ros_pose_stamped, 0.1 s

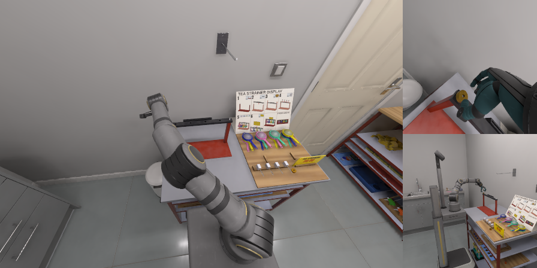R 597 277 1061, 0 -1 -100, 100 6 0, 21, tips 13 16 90, 14 63 92, 5 36 62. Base. Head -8 47. Camera 19 149 1554, 67 -10 -73, -14 -99 0
pose: {position: {x: 0.5965, y: 0.2768, z: 1.0613}, orientation: {x: 0.685, y: 0.728, z: -0.001, w: 0.003}}
gripper: {position: 0.0213}
thumb: {thumb_x: 0.0133, thumb_y: 0.0158, thumb_z: 0.0903}
index: {index_x: 0.0137, index_y: 0.0630, index_z: 0.0919}
middle: {middle_x: 0.0054, middle_y: 0.0363, middle_z: 0.0620}
base: {forward: 0.0000, left: 0.0000, turn_left: 0.000}
head: {pan: -0.139, tilt: 0.821}

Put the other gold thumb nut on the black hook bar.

pose: {position: {x: 0.5961, y: 0.2765, z: 1.0696}, orientation: {x: 0.685, y: 0.729, z: -0.002, w: 0.003}}
gripper: {position: 0.0212}
thumb: {thumb_x: 0.0129, thumb_y: 0.0157, thumb_z: 0.0904}
index: {index_x: 0.0143, index_y: 0.0632, index_z: 0.0919}
middle: {middle_x: 0.0055, middle_y: 0.0363, middle_z: 0.0622}
